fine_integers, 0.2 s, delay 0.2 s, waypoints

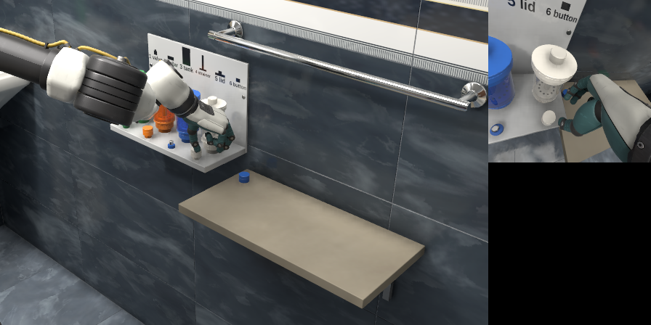R 406 -563 103, 22 10 -97, 43 -90 0, 35, tips 15 22 125, 24 72 125, 6 72 125, -10 40 66, -22 40 59. Base. Camera -896 -901 760, 87 17 -46, 20 -98 2
40599,-56346,10300,-29916,-6783,-3650,3468,1528,2192,12463,2366,7166,12536,584,7153,12514,-981,3982,6561,-2175,3959,5926,0,0,0

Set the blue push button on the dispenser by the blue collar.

44155,-63786,7800,-28905,-8521,-4695,3452,1580,2087,12447,2373,7095,12539,579,7120,12520,-983,4001,6490,-2162,3959,5931,0,-16,1
